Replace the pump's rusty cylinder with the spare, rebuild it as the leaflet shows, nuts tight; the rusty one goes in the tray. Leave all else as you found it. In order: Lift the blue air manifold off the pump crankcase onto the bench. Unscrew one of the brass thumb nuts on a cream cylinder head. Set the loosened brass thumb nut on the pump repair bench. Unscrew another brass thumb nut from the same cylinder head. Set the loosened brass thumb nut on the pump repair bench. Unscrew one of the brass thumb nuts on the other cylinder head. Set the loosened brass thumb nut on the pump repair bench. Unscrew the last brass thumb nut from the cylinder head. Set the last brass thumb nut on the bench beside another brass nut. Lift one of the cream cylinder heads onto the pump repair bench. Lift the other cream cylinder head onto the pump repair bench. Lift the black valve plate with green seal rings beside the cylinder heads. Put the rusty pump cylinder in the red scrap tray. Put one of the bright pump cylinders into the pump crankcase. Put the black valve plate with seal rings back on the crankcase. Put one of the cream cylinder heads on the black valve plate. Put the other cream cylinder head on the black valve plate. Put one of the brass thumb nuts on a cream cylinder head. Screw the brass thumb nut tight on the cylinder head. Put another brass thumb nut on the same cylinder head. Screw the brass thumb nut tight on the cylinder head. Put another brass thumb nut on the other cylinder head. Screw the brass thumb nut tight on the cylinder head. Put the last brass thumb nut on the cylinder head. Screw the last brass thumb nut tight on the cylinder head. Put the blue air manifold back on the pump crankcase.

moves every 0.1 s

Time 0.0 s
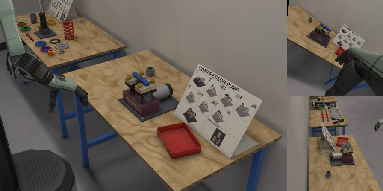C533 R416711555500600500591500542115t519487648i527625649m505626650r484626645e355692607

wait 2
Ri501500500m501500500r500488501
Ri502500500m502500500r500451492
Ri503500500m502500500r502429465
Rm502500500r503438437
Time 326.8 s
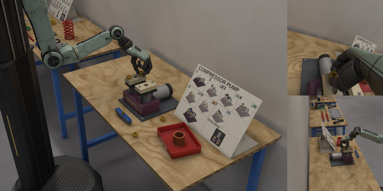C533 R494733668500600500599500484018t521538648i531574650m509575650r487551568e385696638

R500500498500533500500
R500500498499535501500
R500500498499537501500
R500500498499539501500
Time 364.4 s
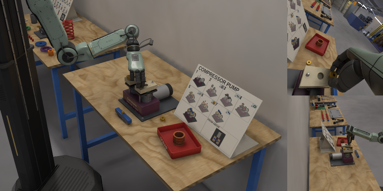C533 R491732635501600500511500401022t521534649i532575649m508574650r487551568e402692642

R499500499i500502501m500501500
Rt500501499i500502500m500502500
Rt499499499i500504500m500504500
Rt499496499i500506500m500507500r500498504
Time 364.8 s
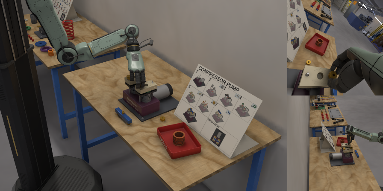C533 R491732635500600500511500401026t521532648i532578650m508577650r487551568e402692642

Rt498495500m500506500r500499506
Ri499503500r500499506
R500500500500497500500t499500500i499501500m500502500r500499507
R500500500500485500500t499501500r500499506
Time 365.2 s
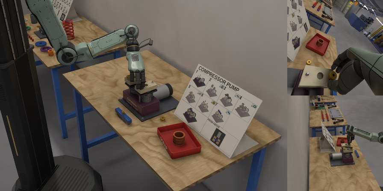C533 R491732635500600500516500401035t520529648i531582650m508582650r487549576e402692642

R500500500500473500500r500499505
R499500500500465500500
R499500500500461500500
R499500499500461499500
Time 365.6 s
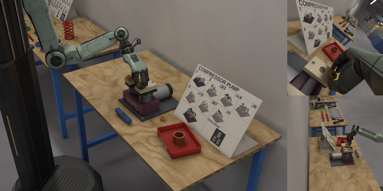C533 R491732635499600500564501423034t519529648i531582650m508583650r487549579e389695638

R499500500500464499500
R500500500500466499500
R500499500500467499500
R500500500501469499500
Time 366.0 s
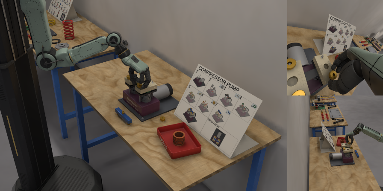C533 R491732635500600499594500465034t519529648i531582650m508583650r487549579e379696635

R500500500501470499500
R500500500500470500500
R500499499500471500500
R500499499501471499500
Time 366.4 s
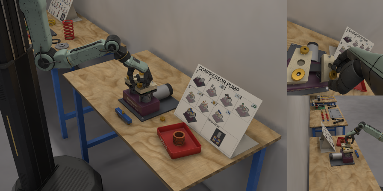C533 R491732635500600499600500509034t519529648i531582650m508583650r487549579e378696634

R500500500501470500500
R500501500500469500500
R500500500500468500500
R500500500501466501500
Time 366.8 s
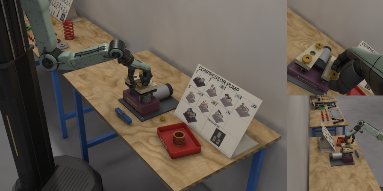C533 R491732635501600499584500555034t519529648i531582650m508583650r487549579e385696633

R500500499501463501500
R500500499500460501500
R501500500500458501500
R501500500500459501500t500502500i500497500m500497500
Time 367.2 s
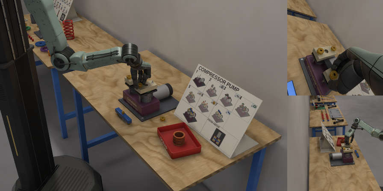C533 R491732635501600500537500593034t519529648i531582650m508583650r487549579e401693628

R500499500500463501500t500506500i500494500m500493500
R499499500500472501500t500509500i500491500m500490500
R500499500500485501500t500509500i500495500m500495500
R500500500500501501500t500503500i500499500m500500499
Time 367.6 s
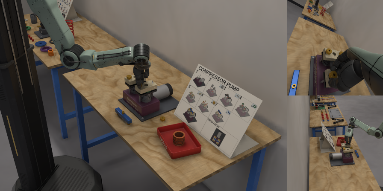C533 R491732635501600500504500600022t520535649i531576650m508576650r487549579e413689625

R499501500500518501500t500504499i499497499m500497499
R499501500500531501500t501511496i499493498m500493497r500500497
R499500500500540500500t502517494i499490497m499489496
R499500500500544500500r500500496
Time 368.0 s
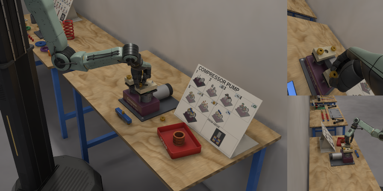C533 R491733635499600500551500586018t519538648i531574650m508576650r487549577e402693627

R499500500500542499500t503517495i498491497m499489496r500500497
R500499500499539499500r500500497
R500499500499536499500r500500497
R500500499500534499500r500500497
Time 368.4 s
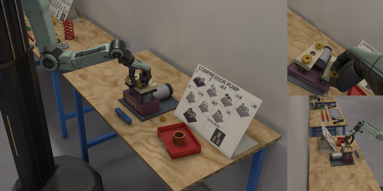C533 R491733635500600500590500544018t519537648i531574650m507575649r487549573e386696632

R500499499500532499500m500491497r500501497
R500499499499531500500
R500500499499530500500t501516495r500501497
R500500499499529499500
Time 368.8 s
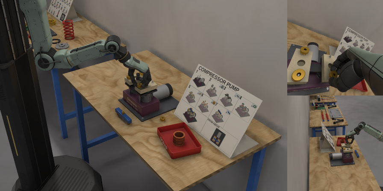C533 R491733635500600500600500498018t520537648i531575650m508574650r487550570e378696634

R500499499499529499500
R500499499500529500500i499490497r500501498
R500500499500529500500
R500500499500530500500
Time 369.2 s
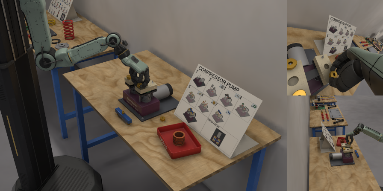C533 R491733635501600500589500455018t520537648i531574650m508574650r487551567e378696635

R500500499500531501500
R500500499500533501500
R500500499500536501500
R499500498500539501500
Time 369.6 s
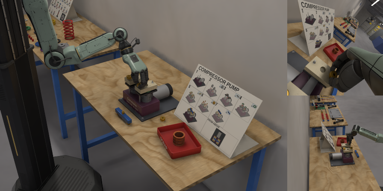C533 R491733635501600501554500416018t520537648i531573649m508573649r487551567e387695637

R499500498500538501500
R499499499499535501500i498492498m500494497r500501500
R499499499499525501500t500508498i499497499m500497499
R499500498500512501500t500501500i500501500m500501500r500499500
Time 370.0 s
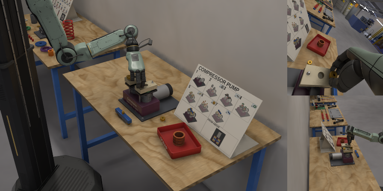C533 R491733635501600499513499401019t519536648i531573650m508574650r487552567e401693642

R499499498501496502500t501500500r500499500
R499500499501480502500t501500500i500501500m500501500
R499501499500468501500i500501500m500501500
R499501499500461500500t499500499i500502500m500502500
